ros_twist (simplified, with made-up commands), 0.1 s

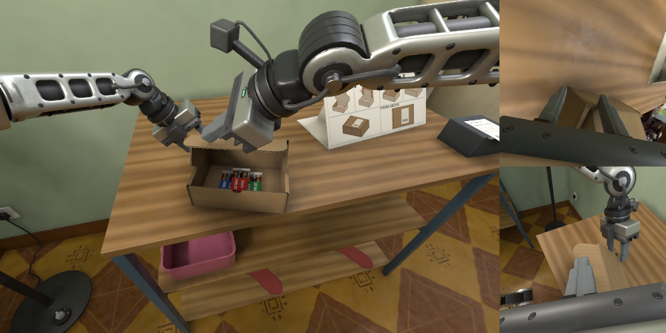R 423 64 213, 31 70 -64, 94 -12 32, 0. L 589 122 63, 17 -52 -84, 12 -83 54, 50. Base. Head 0 42. Camera 124 0 410, 74 0 -67, 0 -100 0

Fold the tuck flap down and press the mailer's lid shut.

right_twist: {linear: {x: -0.005, y: 0.011, z: 0.001}, angular: {x: 0.00, y: 0.00, z: 0.00}}
right_gripper: {position: 0.000}
left_twist: {linear: {x: 0.004, y: 0.010, z: -0.009}, angular: {x: 0.00, y: 0.00, z: 0.00}}
left_gripper: {position: 0.050}
cmd_vel: {linear: {x: 0.000, y: 0.000}, angular: {z: 0.00}}
head: {pan: 0.00, tilt: 0.00}
